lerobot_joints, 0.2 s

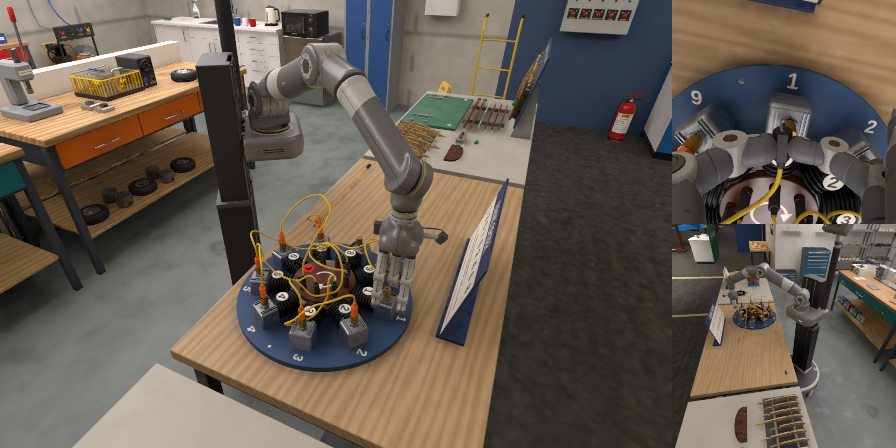R joints 65 59 -5 60 -15 73 27, 332 -658 986, -1 1 -100, -46 -89 -1, 7, tips 0 -17 158, 30 102 174, 0 13 160, -30 95 176. Torso joints 868. Base. Camera 65 -1372 1644, 13 82 -56, 99 -16 0
{"j1.pos": 64.9, "j2.pos": 59.1, "j3.pos": -5.2, "j4.pos": 60.0, "j5.pos": -15.3, "j6.pos": 72.7, "j7.pos": 27.3, "grip.pos": 5, "thumb_x.pos": 0.0, "thumb_y.pos": -17.4, "thumb_z.pos": 157.8, "index_x.pos": 30.3, "index_y.pos": 102.0, "index_z.pos": 174.0, "middle_x.pos": 0.0, "middle_y.pos": 12.9, "middle_z.pos": 160.2, "ring_x.pos": -30.3, "ring_y.pos": 95.3, "ring_z.pos": 175.7, "t1.pos": 868.4, "forward.pos": 0.0, "left.pos": 0.0, "turn_left.pos": 0.0}

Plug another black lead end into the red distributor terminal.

{"j1.pos": 65.7, "j2.pos": 62.2, "j3.pos": -5.2, "j4.pos": 57.9, "j5.pos": -14.6, "j6.pos": 70.8, "j7.pos": 27.2, "grip.pos": 0, "thumb_x.pos": 0.0, "thumb_y.pos": -11.0, "thumb_z.pos": 154.5, "index_x.pos": 30.3, "index_y.pos": 107.9, "index_z.pos": 169.6, "middle_x.pos": 0.0, "middle_y.pos": 3.7, "middle_z.pos": 155.0, "ring_x.pos": -30.3, "ring_y.pos": 95.4, "ring_z.pos": 175.7, "t1.pos": 868.5, "forward.pos": 0.0, "left.pos": 0.0, "turn_left.pos": 0.0}
